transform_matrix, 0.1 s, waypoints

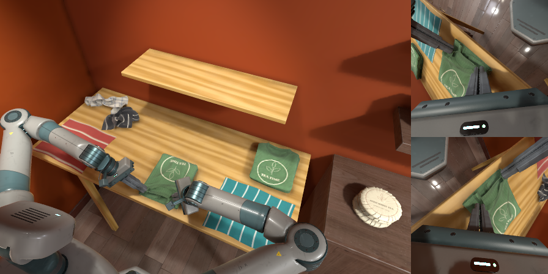R 472 -79 41, 22 52 -83, 61 59 53, 3. L 448 65 41, 22 -51 -83, -61 59 -53, 3. Base. Camera 43 -395 983, 62 27 -74, 41 -91 2
right matrix: -0.765 0.606 0.220 0.472 0.618 0.593 0.516 -0.079 0.182 0.531 -0.828 0.041; gripper: 0.003
left matrix: -0.762 -0.609 0.220 0.448 -0.622 0.594 -0.510 0.065 0.181 -0.525 -0.831 0.041; gripper: 0.003
base: 0.000 0.000 0.000

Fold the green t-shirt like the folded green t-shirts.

right matrix: -0.770 0.598 0.223 0.472 0.615 0.599 0.512 -0.079 0.173 0.532 -0.829 0.039; gripper: 0.002
left matrix: -0.767 -0.602 0.222 0.448 -0.618 0.601 -0.507 0.066 0.172 -0.526 -0.833 0.039; gripper: 0.000
